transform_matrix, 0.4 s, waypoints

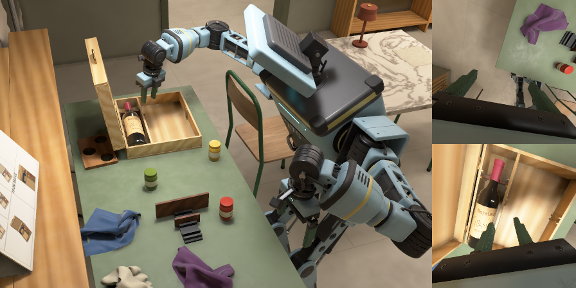R 491 -506 161, 11 -13 -99, -92 -39 -5, 41. L 400 381 284, 0 0 -100, 0 -100 0, 110. Base. Camera 958 1020 1192, -35 -70 -62, -90 43 3
right matrix: 0.379 -0.919 0.111 0.491 -0.912 -0.392 -0.126 -0.506 0.159 -0.053 -0.986 0.161; gripper: 0.041
left matrix: 1.000 0.001 0.002 0.400 0.001 -1.000 -0.003 0.381 0.002 0.003 -1.000 0.284; gripper: 0.110
base: 0.000 0.000 0.000

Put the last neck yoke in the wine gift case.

right matrix: 0.751 -0.632 0.190 0.473 -0.620 -0.774 -0.124 -0.352 0.226 -0.024 -0.974 0.172; gripper: 0.038
